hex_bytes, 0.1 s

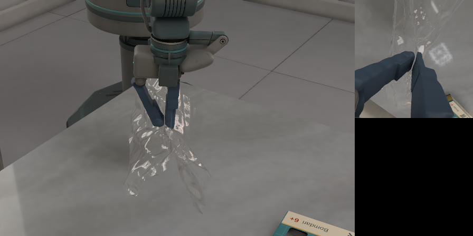R -24 562 925, -6 100 -1, 100 6 3, 1. Camera 1127, 0 51 86, 100 0 0

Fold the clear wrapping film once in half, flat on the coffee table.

7F57EA7ED82D7DF6B2FFF
